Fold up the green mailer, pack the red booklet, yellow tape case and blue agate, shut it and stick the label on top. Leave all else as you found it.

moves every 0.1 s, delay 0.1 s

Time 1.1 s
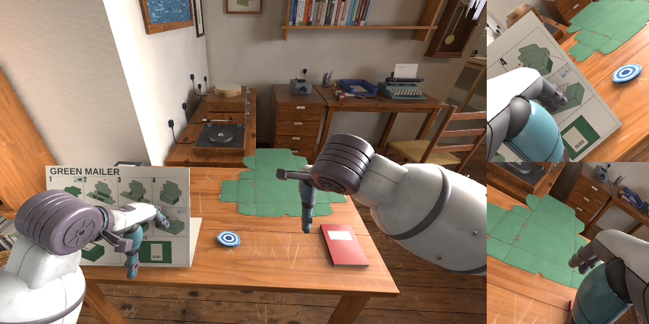C533 R543605357500600500520500598119t521486652i530630654m506630655e634583274 L439619336500600501480501402119t521514652i530370654m506370654e392645242 E512534

hold
R500495500e493510498 L500496500e492493500
R500486501501500500500e482523495 L500487501501500500500e480478500
R500477501e473527492 L500478501e471464500
R499474500e468522491 L499474501e470458499
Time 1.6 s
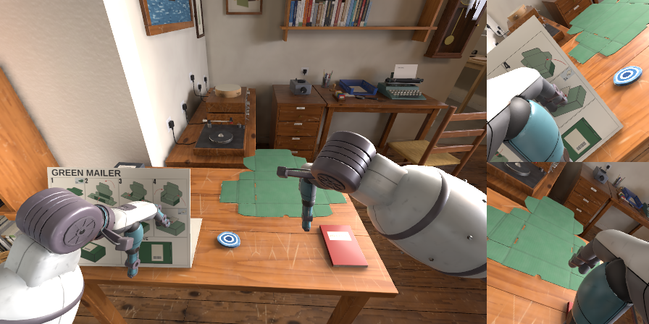C533 R544604359499600501520499598119t521486652i530630654m506630655e629594274 L439618337499600502480502402119t521514652i530370654m506370654e386642244 E512535

R499478499e468517490 L499478500e473457495
R499488499e467520489 L500486499e475463493
R500500499499500499500e470526490 L500497498499500500500e477474493
Re480522495 Le486488496
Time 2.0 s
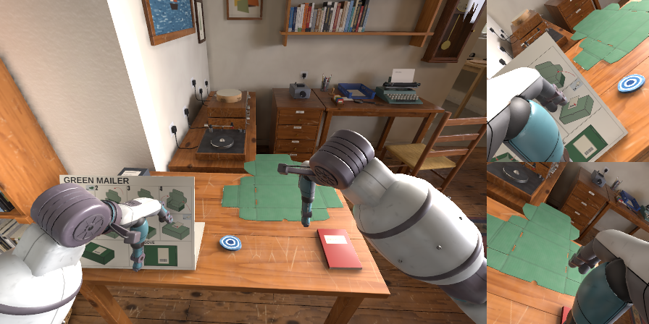C533 R544607362499600501520499598119t521486652i530630654m506630655e617611274 L440621341499600501480501402119t521514652i530370654m506370654e376636246 E512534

hold
hold
R500500500500500500500
hold
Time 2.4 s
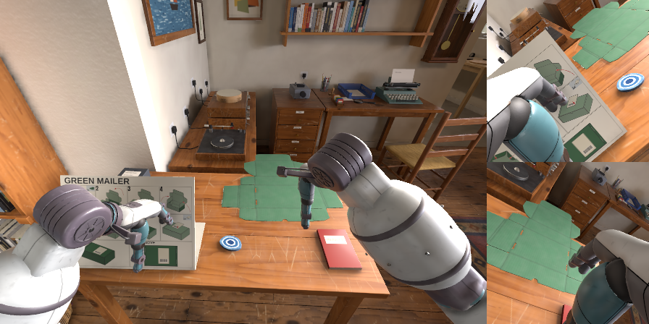C533 R544608362500600500520500598119t521486652i530630654m506630655e615614273 L440621341499600501480501402119t521514652i530370654m506370654e375635246 E512535

L500495500
R500499500 L500485500
L500471502e494489525
L500458505502500499500e476470535
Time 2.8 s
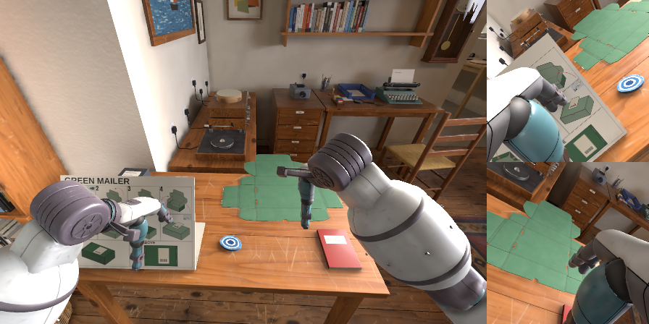C533 R544608362500600500520500598119t521486652i530630654m506630655e615614273 L440616341499600501480501402119t521514652i530370654m506370654e374633250 E512535

L501454513505500499500e462454537
L502456525509500498500e471462532
L504461537514500496500e493482526
L506467544517500495500e508499519
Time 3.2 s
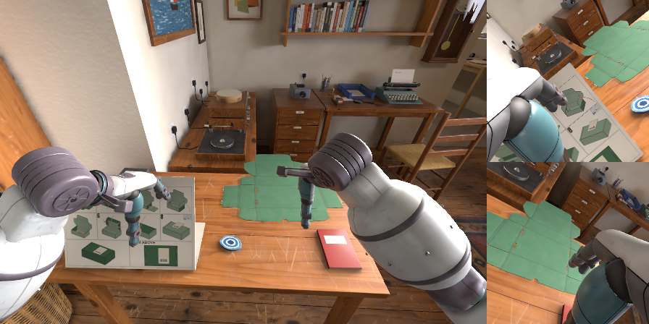C533 R544607362500600500520500598119t521486652i530630654m506630655e615614274 L441599350502599512480513403119t521514652i530370654m506370654e364620264 E512534

L506471547518500496500e512505515
L506471549519500496500
L505474547519500496500
L505476544518500496500
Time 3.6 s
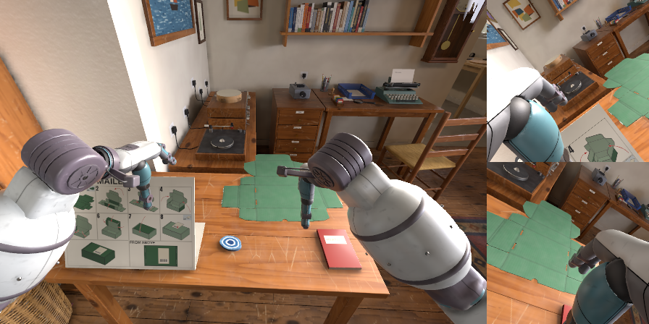C533 R544608362500600500520500598119t521486652i530630654m506630655e615614273 L444587370507593535481536409119t521514652i530370654m506370654e369622271 E512534

L504478539516500496500
L504481533514500497500
L503486526511500498500
L502490519509500498500
